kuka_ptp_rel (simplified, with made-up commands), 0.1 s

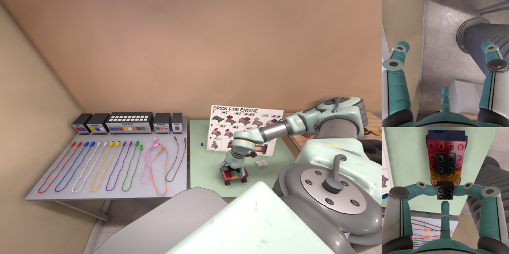R joints 78 82 -120 135 -146 74 93, 255 -374 104, 2 -1 -100, -63 78 -2, 32, tips 0 -26 133, 21 13 134, -18 10 132. L joints 128 86 -94 130 -127 150 -88, 269 408 429, 0 0 -100, 25 -97 0, 142, tips 0 82 147, 71 -41 147, -71 -41 147. Torso joints 466. Base. Head -31 45. Camera 93 -42 724, 60 -36 -71, -51 -86 0

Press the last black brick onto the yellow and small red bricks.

R: PTP_REL {A1 -0.39, A2 -0.15, A3 -0.07, A4 -0.13, A5 -0.32, A6 -0.32, A7 0.37}
R: GRIP(28.5)
